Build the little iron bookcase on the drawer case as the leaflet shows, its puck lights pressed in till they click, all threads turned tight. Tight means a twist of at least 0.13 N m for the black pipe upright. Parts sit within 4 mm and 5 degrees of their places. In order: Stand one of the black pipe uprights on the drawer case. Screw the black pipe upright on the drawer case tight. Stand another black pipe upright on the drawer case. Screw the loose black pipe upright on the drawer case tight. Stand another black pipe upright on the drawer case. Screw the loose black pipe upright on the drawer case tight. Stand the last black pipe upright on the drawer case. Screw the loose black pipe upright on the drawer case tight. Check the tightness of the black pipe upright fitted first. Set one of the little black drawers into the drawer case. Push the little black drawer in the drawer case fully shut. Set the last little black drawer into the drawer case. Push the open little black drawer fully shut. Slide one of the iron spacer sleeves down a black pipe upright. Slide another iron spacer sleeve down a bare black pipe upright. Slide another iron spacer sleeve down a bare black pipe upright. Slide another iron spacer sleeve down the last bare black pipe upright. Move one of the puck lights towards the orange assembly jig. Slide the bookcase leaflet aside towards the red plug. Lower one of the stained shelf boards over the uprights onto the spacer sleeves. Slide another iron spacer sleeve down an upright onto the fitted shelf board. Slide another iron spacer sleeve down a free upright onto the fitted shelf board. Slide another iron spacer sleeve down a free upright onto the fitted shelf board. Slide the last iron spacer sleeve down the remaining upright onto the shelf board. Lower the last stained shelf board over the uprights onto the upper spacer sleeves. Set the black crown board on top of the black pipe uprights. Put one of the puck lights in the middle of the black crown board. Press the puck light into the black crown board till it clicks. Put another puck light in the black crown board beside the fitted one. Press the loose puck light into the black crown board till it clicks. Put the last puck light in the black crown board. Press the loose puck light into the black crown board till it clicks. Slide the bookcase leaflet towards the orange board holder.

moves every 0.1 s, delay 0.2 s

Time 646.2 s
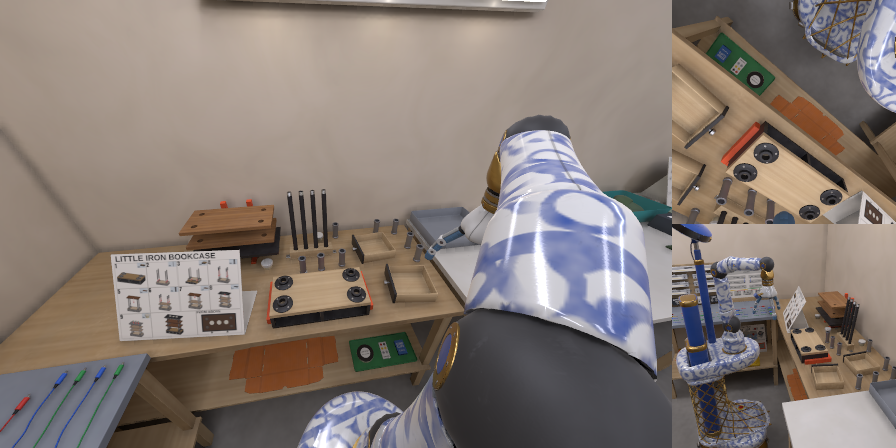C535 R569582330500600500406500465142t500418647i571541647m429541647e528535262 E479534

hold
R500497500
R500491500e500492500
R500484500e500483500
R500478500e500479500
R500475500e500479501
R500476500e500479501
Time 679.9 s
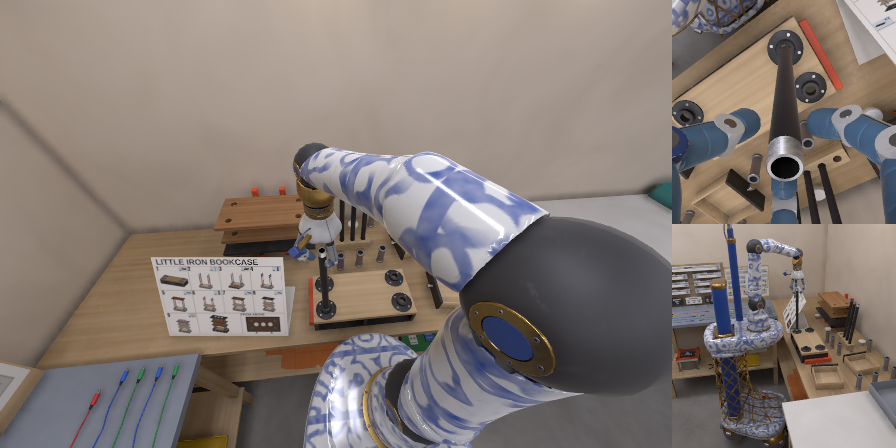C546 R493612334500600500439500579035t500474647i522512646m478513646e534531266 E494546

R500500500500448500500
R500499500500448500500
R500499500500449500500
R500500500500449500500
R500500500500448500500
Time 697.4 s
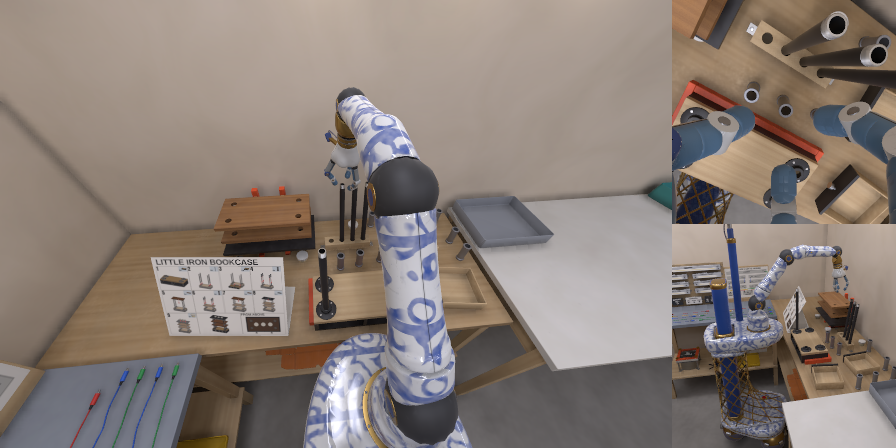C546 R509607408497598519599501512043t500471646i526515646m474515646e525548314 E494546

R498526535
R498522526
R499512514
R499504505
hold
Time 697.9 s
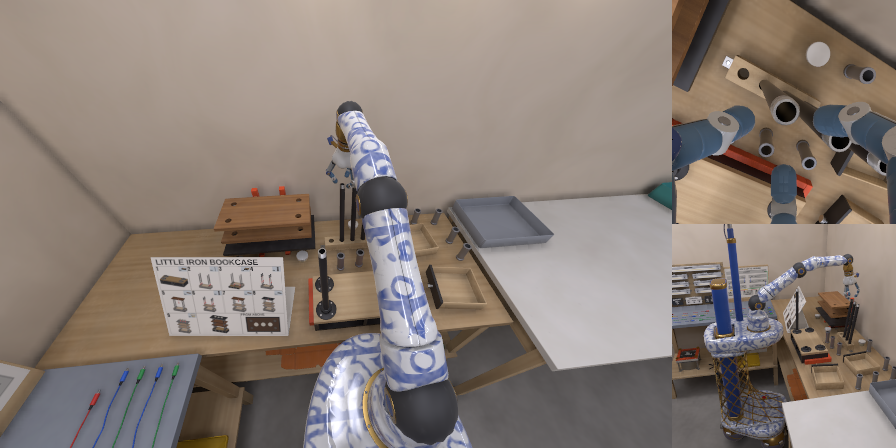C546 R509619426497598521600501510043t500471646i526515646m474515646e523568333 E494546

hold
R500500500
hold
R500506500
R498517502501501500500
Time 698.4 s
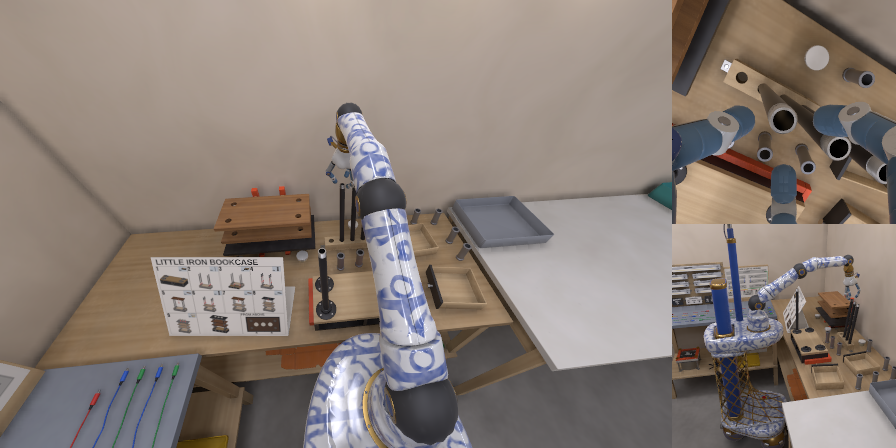C546 R508620427496598521600501510043t500471646i526515646m474515646e523570334 E494546

R498524503
R498525504
R499518504
R500509502
hold
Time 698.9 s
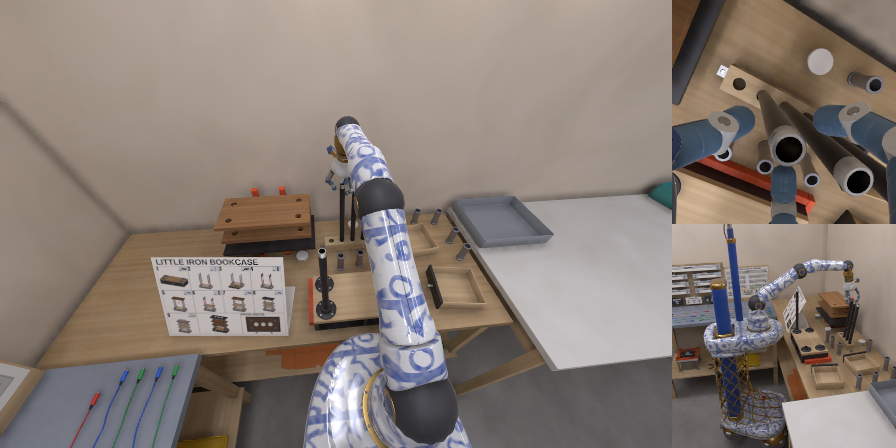C546 R508630428497597522600501509043t500471646i526515646m474515646e522570334 E494546

hold
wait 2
R500499500
hold
R500499500
hold
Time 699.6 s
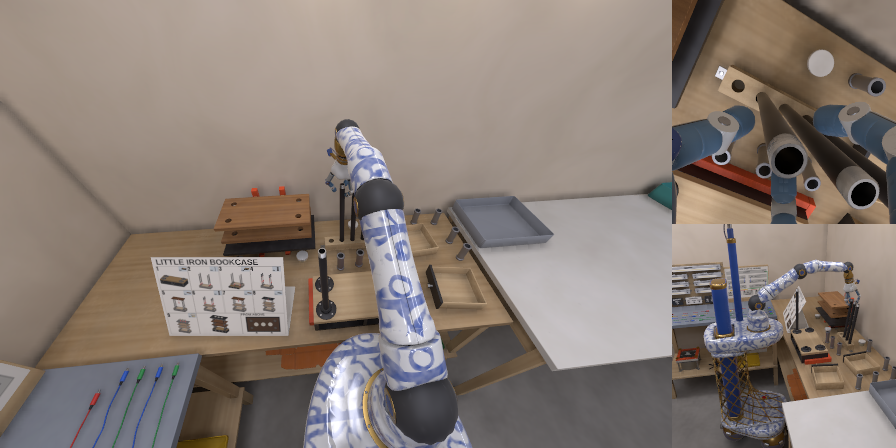C546 R508631429497597522600501509043t500471646i526515646m474515646e522571334 E494546

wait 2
Rt500505500i496498500m505497500
Rt500511500i491495500m510495500
Rt500512500i490495500m510494500
Rt500511500i490494500m510494500
Rt500504499i495497498m506497498
Rt500513493i483490490m518490489
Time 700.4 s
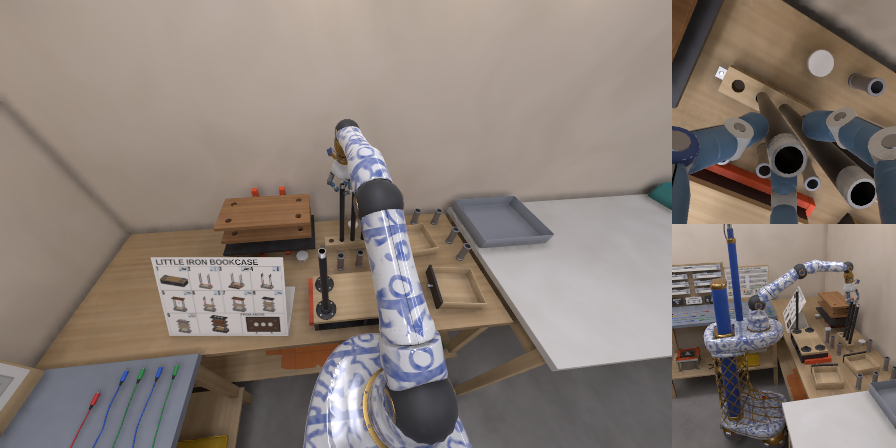C546 R508631429497597522600501509023t500482647i518510647m483510647e522571334 E494546

Rt500521487i475486482m527484480
Rt500520488i477487484
Rt500521488i476486483m526484481
Ri475486482m527483480
R500492499501500501500
R501481495502500501500t500521488
R502469491503500500500t500522486i474485480m528482478
